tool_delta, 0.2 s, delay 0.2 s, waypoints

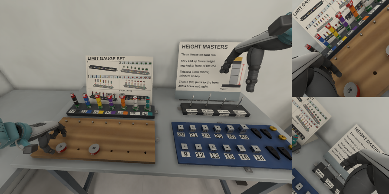R 273 161 320, 0 100 0, -5 0 100, 96, tips 15 -12 123, 21 106 124, 4 106 125. L -351 421 267, 0 100 1, -5 1 -100, 38, tips 15 -11 124, 15 -83 126, 7 -44 74. Base. Camera 464, 0 59 81, 100 0 0

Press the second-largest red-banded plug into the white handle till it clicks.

R500500500500500500500 L500500510500500500496t500496500i500502499m500500500 B499500500
